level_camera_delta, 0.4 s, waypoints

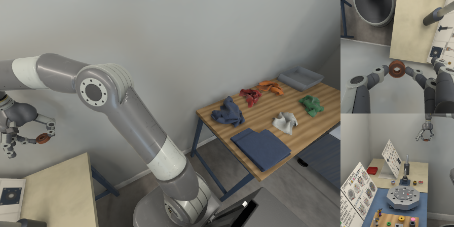R -541 474 317, 0 100 0, -82 0 -57, 40, tips 0 -33 175, 30 96 176, 0 30 178, -30 100 175. Base. Head -37 46. Camera 1644, 0 72 69, 100 0 0

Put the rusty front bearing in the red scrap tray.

R500499498500500500486t500515496i500500500m500478493r500500500 B508500507
